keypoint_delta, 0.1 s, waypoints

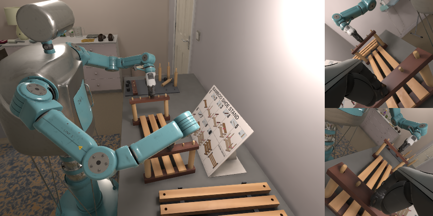R 35 574 570, 0 100 0, -28 0 96, 0, tips 15 41 124, 21 47 124, 4 54 125. L -70 574 1004, 1 100 -1, -25 1 97, 0, tips 12 -45 122, 21 -45 124, 4 -51 124. Base. Camera 767, 0 55 83, 100 0 0

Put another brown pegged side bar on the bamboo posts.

R501514500498499500498499500t501511497i499494498m500495498 L501514504494500500494500500t504494498i499504499m500502499 B500500500
